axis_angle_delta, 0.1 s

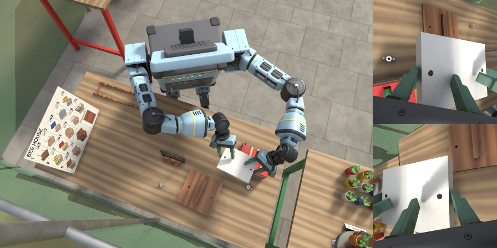R 518 129 233, 61 11 -79, -35 -85 -39, 55. L 595 238 233, 8 -62 -78, -70 -59 40, 56. Base. Camera 785 -71 1540, -34 2 -94, 14 99 -3

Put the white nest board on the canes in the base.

right position: 0.2 0.2 0.2; rotation: 0.68 -0.70 0.23 0.9; gripper: 5.3
left position: -0.3 -0.4 0.1; rotation: -0.52 0.40 -0.75 1.0; gripper: 5.4
base: 0.2 0.6 1.1
